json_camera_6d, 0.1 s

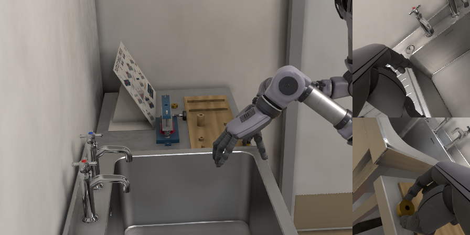R 265 89 2034, -18 91 37, -65 17 -74, 11, tips 14 28 124, 22 65 126, 5 44 68, -11 40 60, -27 38 55. L 161 97 1342, 3 92 40, 100 -4 3, 96, tips 15 12 123, 26 -105 124, 5 -106 125, -16 -106 122, -40 -102 103. Base. Camera 923, -3 -92 -40
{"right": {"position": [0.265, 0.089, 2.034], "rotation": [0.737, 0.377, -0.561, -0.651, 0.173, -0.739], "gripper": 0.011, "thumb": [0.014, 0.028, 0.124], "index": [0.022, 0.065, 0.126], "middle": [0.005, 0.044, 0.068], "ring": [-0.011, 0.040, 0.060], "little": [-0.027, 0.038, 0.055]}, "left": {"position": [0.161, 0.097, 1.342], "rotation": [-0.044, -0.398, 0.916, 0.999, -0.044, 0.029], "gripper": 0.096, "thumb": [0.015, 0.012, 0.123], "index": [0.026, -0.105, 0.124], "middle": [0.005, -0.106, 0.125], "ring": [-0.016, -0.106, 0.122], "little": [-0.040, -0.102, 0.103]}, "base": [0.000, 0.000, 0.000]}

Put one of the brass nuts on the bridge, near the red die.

{"right": {"position": [0.265, 0.083, 2.032], "rotation": [0.737, 0.378, -0.560, -0.651, 0.175, -0.738], "gripper": 0.000, "thumb": [0.016, 0.040, 0.122], "index": [0.021, 0.052, 0.122], "middle": [0.005, 0.044, 0.065], "ring": [-0.011, 0.041, 0.057], "little": [-0.027, 0.039, 0.053]}, "left": {"position": [0.162, 0.097, 1.342], "rotation": [-0.044, -0.397, 0.917, 0.999, -0.044, 0.029], "gripper": 0.096, "thumb": [0.015, 0.012, 0.123], "index": [0.026, -0.105, 0.124], "middle": [0.005, -0.106, 0.125], "ring": [-0.016, -0.106, 0.122], "little": [-0.040, -0.102, 0.103]}, "base": [0.000, 0.000, 0.000]}
